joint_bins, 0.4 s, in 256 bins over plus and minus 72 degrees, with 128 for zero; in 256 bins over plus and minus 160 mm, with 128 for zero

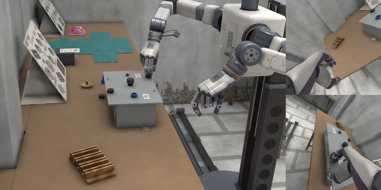R joints 97 60 -104 128 79 -45 14, 438 -126 135, 1 0 -100, 52 85 1, 38, tips 15 19 124, 22 70 125, 5 73 124, -10 40 66, -21 39 60. L joints 104 111 -89 124 85 -68 14, 379 481 218, 0 0 -100, -100 0 0, 42, tips 15 -18 124, 24 -76 126, 7 -75 126, -10 -40 66, -22 -40 59. Torso joints 656. Base. Camera 791 1525 752, -17 -90 -40, -98 18 3

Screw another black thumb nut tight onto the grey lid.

126 120 130 129 120 126 141 113 128 128 128 129 132 128 128 129 129 128 128 128 128 128 128 128 127 128 128 128 128 128 112 128 128 128 128 128 128 128 128 128 128 128 128 128 128 128 128 128 128 128
